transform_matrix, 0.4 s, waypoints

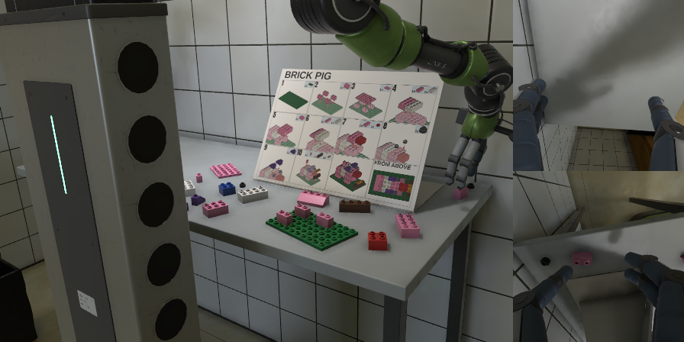R 492 -363 802, -1 20 -98, -100 7 3, 66, tips 0 -42 145, 12 41 146, -12 41 147. L 443 593 942, 0 0 -100, -100 0 0, 126, tips 0 75 145, 12 -74 147, -12 -74 147. Base. Camera -496 -613 1138, 74 60 -31, 62 -78 -6
right matrix: -0.079 -0.997 -0.013 0.492 -0.978 0.075 0.196 -0.363 -0.195 0.028 -0.980 0.802; gripper: 0.066; thumb: 0.000 -0.042 0.145; index: 0.012 0.041 0.146; middle: -0.012 0.041 0.147
left matrix: 0.000 -1.000 -0.002 0.443 -1.000 0.000 -0.002 0.593 0.002 0.002 -1.000 0.942; gripper: 0.126; thumb: 0.000 0.075 0.145; index: 0.012 -0.074 0.147; middle: -0.012 -0.074 0.147
base: 0.000 0.000 0.000

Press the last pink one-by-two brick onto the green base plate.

right matrix: -0.226 -0.973 0.037 0.520 -0.953 0.229 0.201 -0.360 -0.204 0.010 -0.979 0.802
left matrix: 0.000 -1.000 -0.002 0.443 -1.000 0.000 -0.001 0.593 0.001 0.002 -1.000 0.942
